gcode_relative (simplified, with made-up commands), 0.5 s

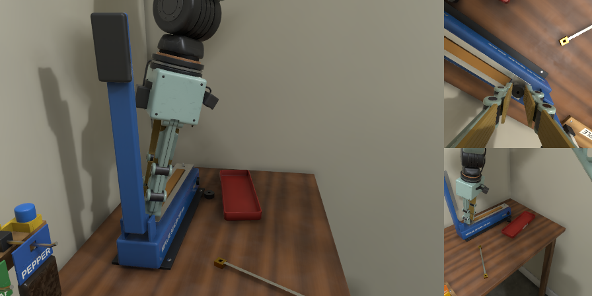R 901 -96 104, 20 11 -97, -45 89 1, 26. Camera 692 451 400, 13 -94 -32, -99 -14 1

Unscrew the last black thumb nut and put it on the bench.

G91 G1 X2.7 Y-1.0 Z0.4 A0.0 B0.1 C37.6 S20.0
